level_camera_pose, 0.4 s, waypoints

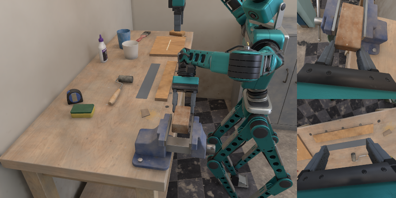R 124 346 1147, 0 100 0, -21 0 -98, 94. L 104 542 753, -15 70 -70, -98 0 21, 54. Camera 1540, -2 54 84, 100 4 0
R531587537500600500479500402094 L526635438485570430402500521054

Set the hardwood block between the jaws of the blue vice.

L525643432485569430402500521044
